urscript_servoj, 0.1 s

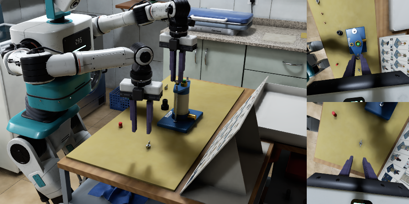R joints 107 42 -101 88 -78 90 -51, 510 -234 119, 0 0 -100, 99 10 0, 38. L joints 108 -1 -89 45 -77 103 -49, 554 11 215, 0 0 -100, 99 -13 0, 19. Torso joints 321. Base. Camera 912 -1218 713, -31 85 -42, 94 35 1
servoj([1.8607, 0.7309, -1.7660, 1.5406, -1.3563, 1.5775, -0.8858]) # right
rq_move(178) # right
servoj([1.8886, -0.0183, -1.5585, 0.7917, -1.3439, 1.7932, -0.8629]) # left
rq_move(218) # left
set_torso([0.321])
set_base([0.000, 0.000, 0.0000])

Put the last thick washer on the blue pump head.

servoj([1.8610, 0.7312, -1.7660, 1.5416, -1.3564, 1.5774, -0.8851]) # right
servoj([1.8679, -0.0049, -1.5651, 0.8223, -1.3518, 1.7715, -0.8497]) # left
rq_move(254) # left
set_base([0.000, 0.000, -0.0003])
